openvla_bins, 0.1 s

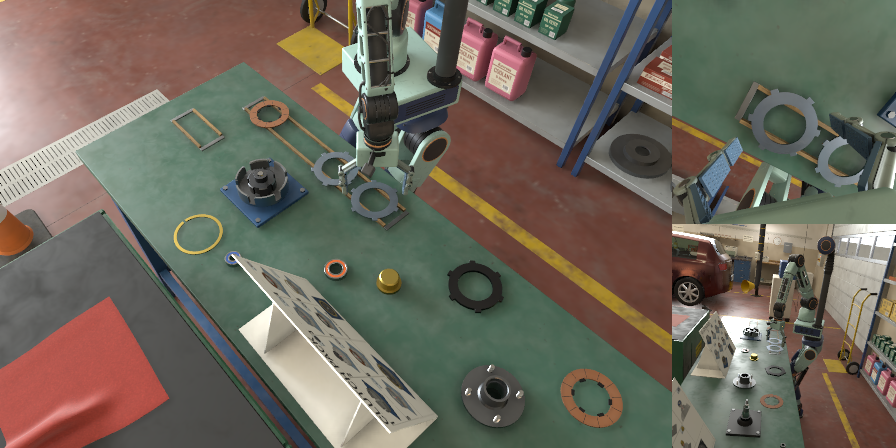R 99 -83 1332, 3 59 81, -100 -1 4, 138. Base. Camera 1077, -3 -59 -80

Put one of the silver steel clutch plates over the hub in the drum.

128 129 129 128 128 128 255 128 128 128
